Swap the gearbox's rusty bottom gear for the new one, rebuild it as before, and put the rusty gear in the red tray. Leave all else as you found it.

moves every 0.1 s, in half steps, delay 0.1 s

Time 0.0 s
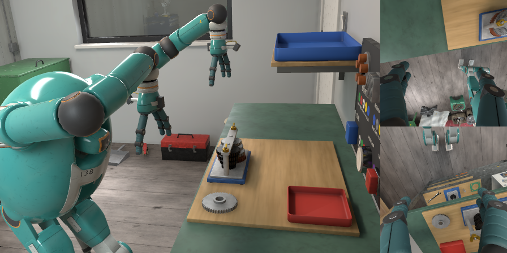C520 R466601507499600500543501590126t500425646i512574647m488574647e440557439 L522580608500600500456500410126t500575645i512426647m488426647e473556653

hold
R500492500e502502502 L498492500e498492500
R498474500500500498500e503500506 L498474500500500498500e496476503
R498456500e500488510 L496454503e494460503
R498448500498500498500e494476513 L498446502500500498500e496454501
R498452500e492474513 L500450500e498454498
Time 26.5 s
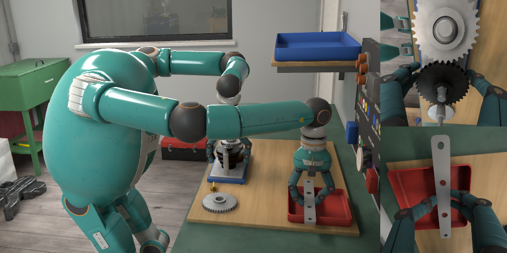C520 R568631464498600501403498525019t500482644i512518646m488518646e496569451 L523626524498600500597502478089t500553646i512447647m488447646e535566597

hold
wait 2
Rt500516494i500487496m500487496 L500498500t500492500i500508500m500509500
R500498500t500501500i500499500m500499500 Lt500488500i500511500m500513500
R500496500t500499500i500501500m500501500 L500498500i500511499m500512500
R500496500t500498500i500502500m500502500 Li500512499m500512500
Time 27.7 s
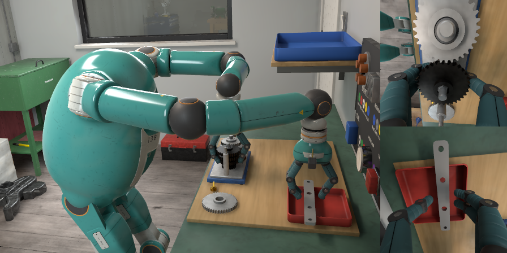C520 R568624465499600501403498525047t500467645i512531646m488531647e496567451 L523625524498600500597502478049t500536645i512471647m488470647e535566597

R500492500 Lt500490497i500509497m500511497
Lt500479493i500521493m500524493
Rt500498500 Lt500469488i500530489m500532489
Lm500529491
R500496500 L500494500t500468488i500528490m500530490
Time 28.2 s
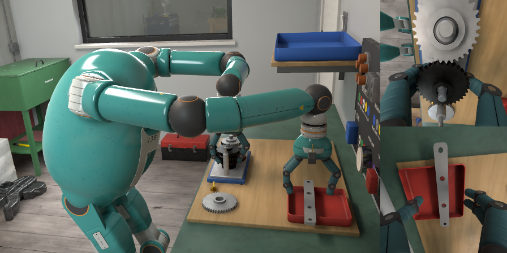C520 R568623465498600501403498525080t500451645i512548646m488548647e496566451 L523625524498600500597502478044t500533645i512472646m488471646e535566597

R500470500 L500474500
R498440502 L500448500
R489416517 L500426498
R479410533 L500410500
R466428559e492462494 L502406502
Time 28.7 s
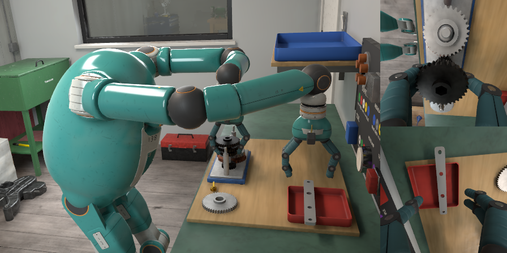C520 R567608467499600501403499525080t500451645i512548646m488548647e495560450 L523615524498600500597502478044t500533645i512473646m488471646e535562597

R455454580500500502500 L504420509
R449480590500498502500 L513448538
R446494596 L524470570
R446500598 L531486591
R446500598 L533492601
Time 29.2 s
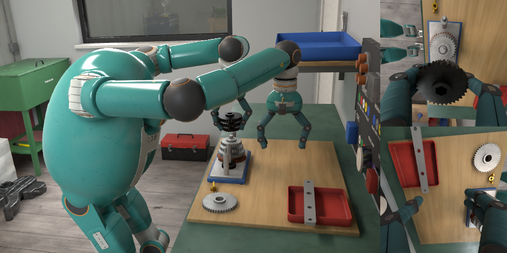C520 R553600492499600500403499524080t500451645i512548646m488548647e494556449 L528600537498600500597502478044t500533645i512473646m488471646e536553610

R444500597e514498517 L534496605
R444500597500498502500e518494525 L534496605e485498606
R446500596e522498532 L534496605e478496603
R446498598e523498540 L536496605e469494599
R444502599e525500546 L534510603e466504594
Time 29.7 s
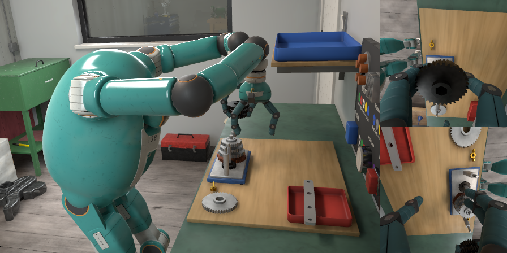C520 R539600516498600500403498523080t500451645i512548646m488548647e498555454 L536600563498600500597502478044t500533645i512473646m488471646e533553634

R446502596502498500500e526498550 L532522595e462506585
R450520587 L525556574e469520564
R459540573 L517584549e479534544
R477568544 L507598523e492544518
R489588517 L501600506e499546504
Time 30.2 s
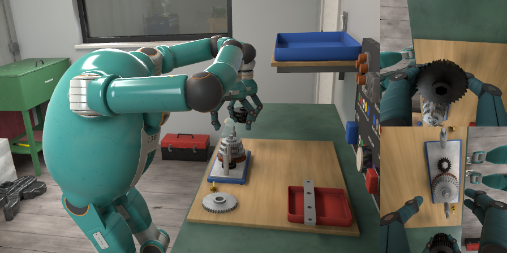C520 R526608539498600500403498522080t500451645i512548646m488548647e505559468 L543618583498600500597502478044t500533645i512473646m488471646e524560655

R497582503 L500584498e502540498
R500560500 L500562498e502530498
R500532500 L498530498e502516498
L498508500e500504498
L500494500
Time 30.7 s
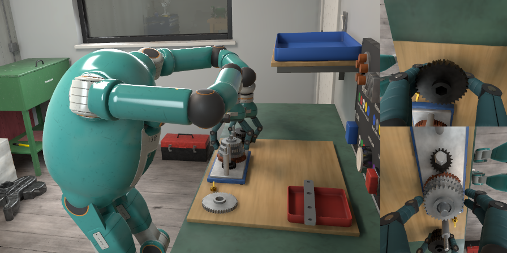C520 R526622540498600501403498522080t500451645i512548646m488548647e505567468 L543633583498600500597502478044t500533645i512473646m488471646e524568654

hold
hold
hold
Rt500502500i500499500m500499500
Rt500510500i500490500m500491500
R500498500t500513500i500487500m500488500
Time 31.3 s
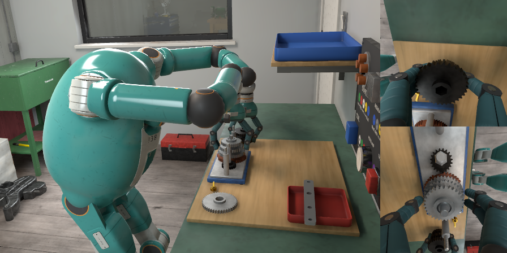C520 R526622540498600501403498522080t500451645i512548646m488548647e505567468 L543633583498600500597502478044t500533645i512473646m488471646e524567655

Rt500510500i500488500m500488500
Rt500505500i500496500m500496500
Rt500519497i500486498m500486498
R500498500t500533492i500476496m500476496
Rt500537490i500472495m500472495
R498494500t500537489i500470494m500470494
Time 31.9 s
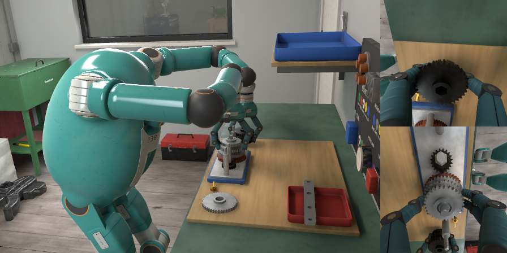C520 R526622540498600501403498522067t500457645i512541646m488542647e505566468 L543633583498600500597502478044t500533645i512473646m488471646e524567655

R498472500
R500444500
R500422500
R506414499
R534432496
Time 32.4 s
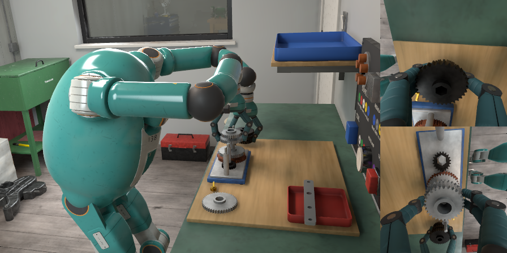C520 R526612540498600501403498522066t500458645i512541646m488541647e505561468 L543633583498600500597502478044t500533645i512473646m488471646e524567655

R566460493
R590484490
R602496489
R600522488
R588548488
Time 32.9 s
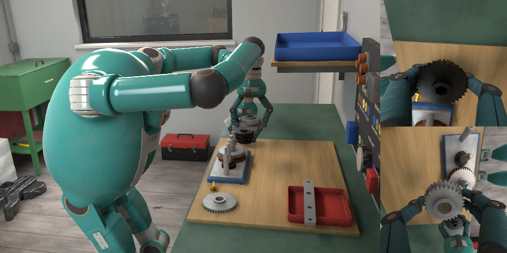C520 R544603538498600501403497522066t500458645i512541646m488541647e507556475 L543633583498600500597502478044t500533645i512473646m488471646e524567655

R558578493e508534527
R530598495e505544513
R510602498e501552504
R502592500e498550502
R498568502e497536503
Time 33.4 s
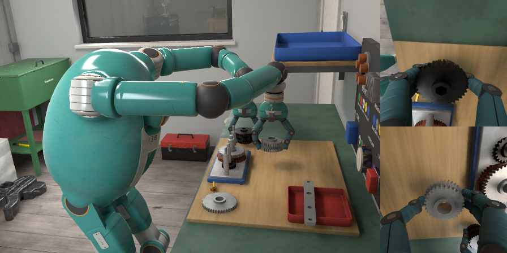C520 R558627536498600501403498522066t500458645i512541646m488541647e508569481 L543633583498600500597502478044t500533645i512473646m488471646e524567655

R498544500e498524502
R498518500e500510500
R498506500e500504500
Re500498500
hold
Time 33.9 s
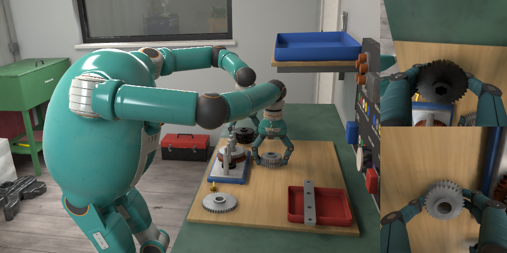C520 R558636536498600501403498522066t500458645i512541646m488541647e508573482 L543633583498600500597502478044t500533645i512473646m488471646e524567655

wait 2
Rt500519497i500485498m500485498
Rt500501500i500500501m500500501
Rt500499500i500501500m500501500
R498492500t500498500i500503500m500503500
R498472500t500497500i500503500m500503500
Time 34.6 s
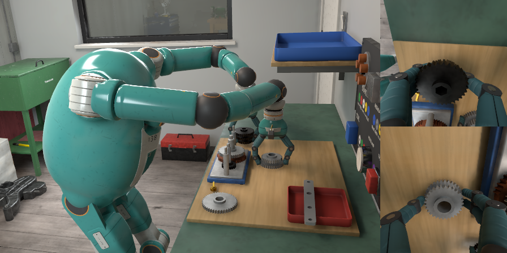C520 R558635536498600501403498522070t500455645i512543647m488543647e508572482 L543633583498600500597502478044t500533645i512473646m488471646e524567655

R498448498t500493500i500507500m500507500
R498424498t500491500i500509500m500509500
R496408499
R480406502
R460416505e496452482
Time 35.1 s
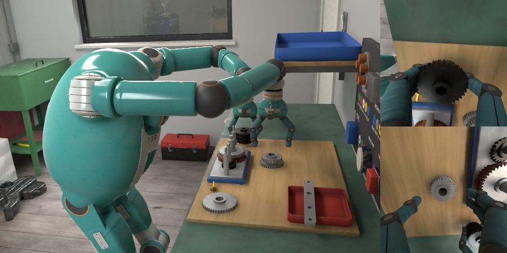C520 R557617536499600501403498522088t500447645i512552647m488552647e508565481 L543633583498600500597502478044t500533645i512473646m488471646e524567655

R436438506e493464471
R416462509e490480463
R404484510
R404496511
R418524510
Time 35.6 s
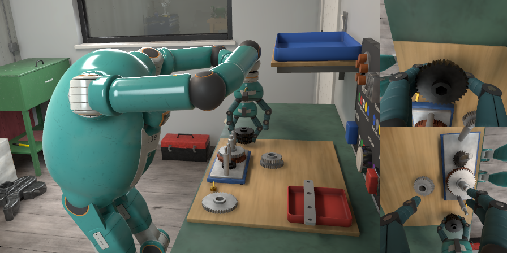C520 R537605538499600500403499522090t500446645i512552647m488553647e506557472 L543633583498600500597502478044t500533645i512473646m488471646e524567655

R436548508
R464572504
R488580501
R498570500
R500550500
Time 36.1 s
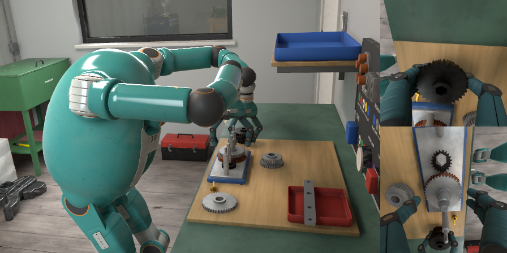C520 R526621540498600500403498522090t500446645i512553647m488553647e505566468 L543633583498600500597502478044t500533645i512473646m488471646e524567655

R500526500
R500508500
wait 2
Rt500513501i500492500m500493500
R500498500t500517501i500489500m500489500
Rt500513500i500489500m500489500
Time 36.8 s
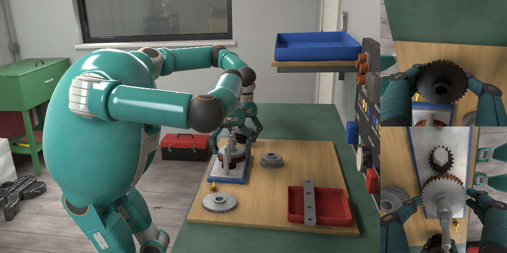C520 R526626540498600501403498522085t500449645i512551647m488552647e504570468 L543633583498600500597502478044t500533645i512473646m488471646e524567655

Rt500502500i500496500m500497500
R498498500t500516498i500485499m500486499
Rt500531494i500475497m500476497
Rt500536492i500472496m500473497
R500494500t500538491i500470495m500471496
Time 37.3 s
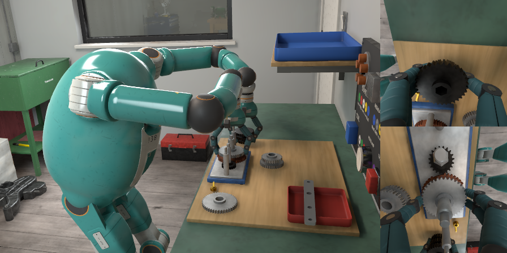C520 R526626540498600501403498522076t500453646i512547647m488547647e504570468 L543633583498600500597502478044t500533645i512473646m488471646e524567655

R498472500i500469495m500470496
R498446500e502464502
R498432500e502454502
R498422500
R500410498
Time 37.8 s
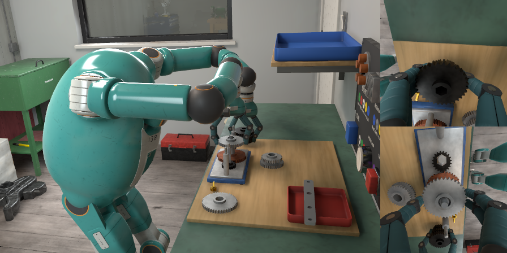C520 R526615540498600501403498522076t500454646i512546647m488547647e505564468 L543633583498600500597502478044t500533645i512473646m488471646e524567655

R506404492
R529426473
R551454452
R567478436
R576492429
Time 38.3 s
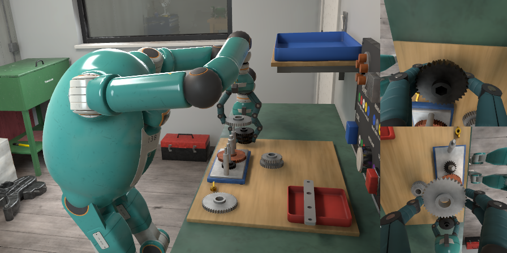C520 R536597530498600501403498522076t500454646i512547647m488547647e503554465 L543633583498600500597502478044t500533645i512473646m488471646e524567655

R576510429
R571526433e495510487
R557554446e497522488
R541578462e498538492
R520598479e499550494
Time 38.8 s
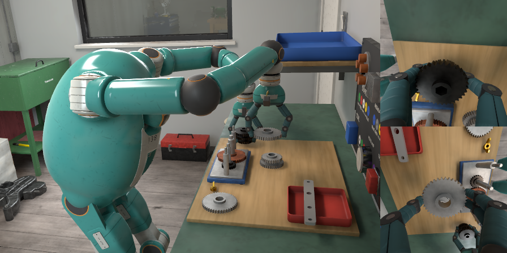C520 R552606515498600501403497522076t500454646i512547647m488547647e502557462 L543633583498600500597502478044t500533645i512473646m488471646e524567655

R507598494e497550497
R500600500e498552498
R500586500e498544500
R500564500e498532502
R498540500
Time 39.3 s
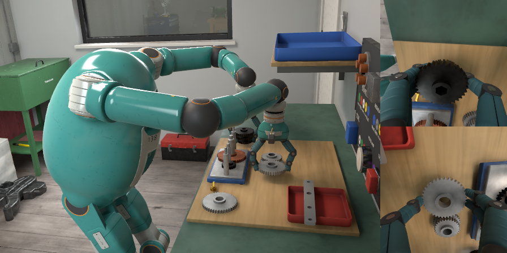C520 R554632514498600501403498522076t500454646i512547647m488547647e501570461 L543633583498600500597502478044t500533645i512473646m488471646e524567655

R498516500
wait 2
R500500500t500529495i500477498m500477498
R500498500t500510500i500492500m500492500
R498496500t500499500i500501500m500501500
R498492500t500498500i500502500m500502500
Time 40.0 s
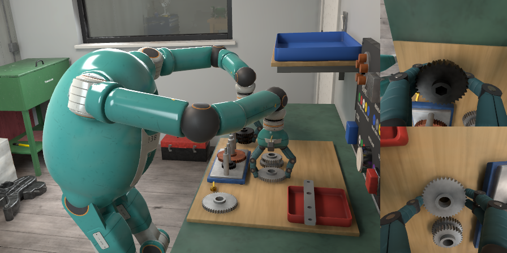C520 R554636514498600501403498522077t500453646i512547647m488548647e501573462 L543633583498600500597502478044t500533645i512473646m488471646e524567655

R500468500t500497500i500503500m500503500
R500442500t500496500i500504500m500503500
R495418503500502500500t500490500i500508500m500508500
R488406509500506500500t500492500m500506500
R474410522500516502500
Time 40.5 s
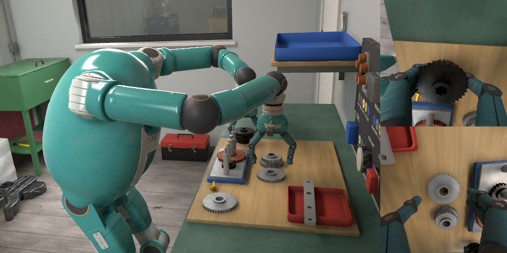C520 R553619515499600501403499524095t500443646i512555647m488556647e502565461 L543633583498600500597502478044t500533645i512473646m488471646e524567655

R461428536500526502500e503458505
R452452544500532500500
R447474547500534500500
R446490549500534502500
R446498551500536502500
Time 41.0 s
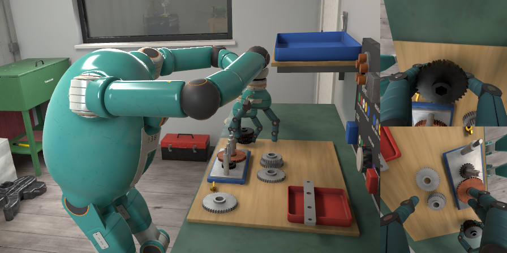C520 R540607526499600501414498551097t500442646i512557647m488556647e502559463 L543633583498600500597502478044t500533645i512473646m488471646e524567655

R446502551500536502500
R447506549500536500500
R451526544502532500500
R457550538502528502500
R474576522500518502500
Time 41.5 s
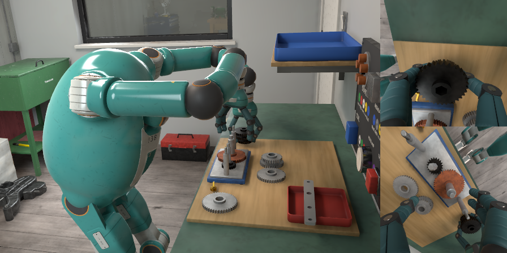C520 R528611538499600502432498573097t500442646i512557647m488556647e504561466 L543633583498600500597502478044t500533645i512473646m488471646e524567655

R492588508e498542502
R498578500
R500554500
R500530498
hold
